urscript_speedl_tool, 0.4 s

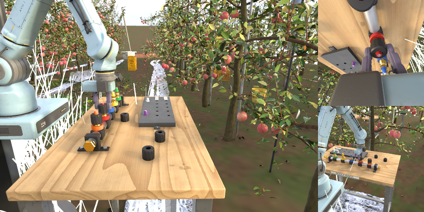R -181 210 674, 0 100 0, -100 0 8, 32. Camera 1155, 0 30 95, 100 0 0

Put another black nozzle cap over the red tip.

speedl(in_tool([0.031, 0.010, 0.001, 0.00, 0.00, 2.11]), a=5)
rq_move(172)
